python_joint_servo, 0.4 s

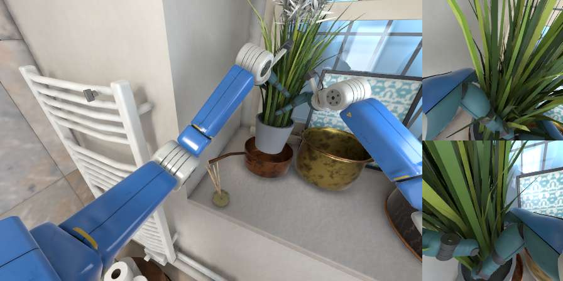R joints 69 35 -31 72 -129 59 -103, 796 -57 1246, 27 74 -62, 93 -36 -2, 96, tips 15 -15 121, 20 101 126, 3 95 126. L joints 75 13 -13 71 16 -79 86, 788 -12 1315, 45 -64 -62, -82 -58 1, 96, tips 14 17 121, 20 -106 124, 4 -97 125. Torso joints 686. Base. Camera 143 26 1496, 79 25 -56, 30 -95 0
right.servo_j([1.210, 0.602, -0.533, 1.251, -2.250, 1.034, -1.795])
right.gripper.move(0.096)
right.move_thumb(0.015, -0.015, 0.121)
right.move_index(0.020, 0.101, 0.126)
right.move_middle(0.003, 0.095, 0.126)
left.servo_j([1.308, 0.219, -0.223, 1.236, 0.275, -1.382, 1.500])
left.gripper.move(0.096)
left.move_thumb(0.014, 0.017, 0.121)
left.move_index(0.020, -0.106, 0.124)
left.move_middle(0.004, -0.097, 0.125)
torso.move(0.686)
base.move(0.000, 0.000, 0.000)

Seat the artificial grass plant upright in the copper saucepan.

right.servo_j([1.319, 0.456, -0.512, 0.792, -2.134, 0.847, -2.133])
right.gripper.move(0.083)
right.move_thumb(0.014, -0.009, 0.122)
right.move_index(0.021, 0.092, 0.128)
right.move_middle(0.004, 0.088, 0.126)
left.servo_j([1.404, 0.171, -0.232, 0.877, 0.236, -1.133, 1.487])
left.gripper.move(0.088)
left.move_thumb(0.015, 0.003, 0.124)
left.move_index(0.021, -0.095, 0.128)
left.move_middle(0.004, -0.092, 0.126)
